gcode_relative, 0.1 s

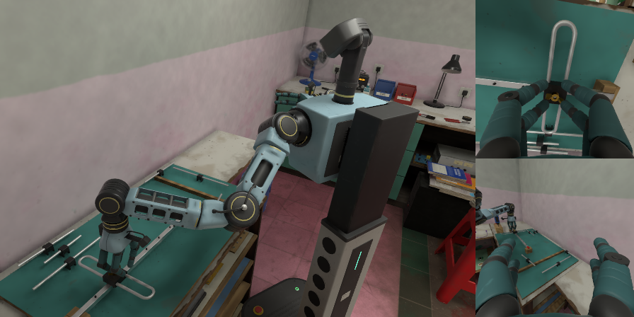R 385 -79 368, 19 98 -7, 98 -18 12, 112, tips 19 -66 131, 19 66 131, -19 66 131, -19 -66 131. L 88 713 116, 0 0 -100, -61 79 0, 18, tips 19 17 131, 19 -17 131, -19 -16 131, -19 17 131. Base. Camera -584 861 804, 71 -53 -47, -56 -83 9

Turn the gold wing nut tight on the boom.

T2 G91 G1 X2.5 Y-1.5 Z-3.9 A-0.1 B0.0 C7.9 S17.7
